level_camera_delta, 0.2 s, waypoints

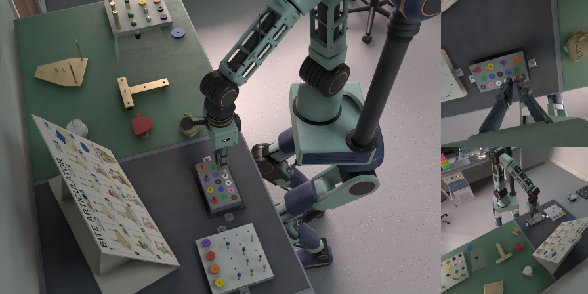R -13 1069 744, 0 100 0, -31 0 95, 12. Base. Camera 1138, -1 80 60, 100 1 0

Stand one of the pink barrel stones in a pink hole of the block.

R500500500500500500502 B500500500
